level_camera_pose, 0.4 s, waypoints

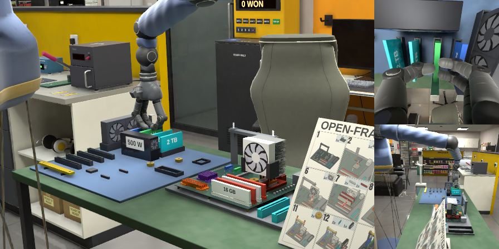R -148 497 2001, 0 100 1, -70 -1 71, 4, tips 0 -14 159, 15 13 160, -15 13 160. Base. Camera 577, -1 24 97, 100 4 0
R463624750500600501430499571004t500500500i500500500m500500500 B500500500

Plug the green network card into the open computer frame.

R463616750500600501430499571000t500514492i500491494m500490494
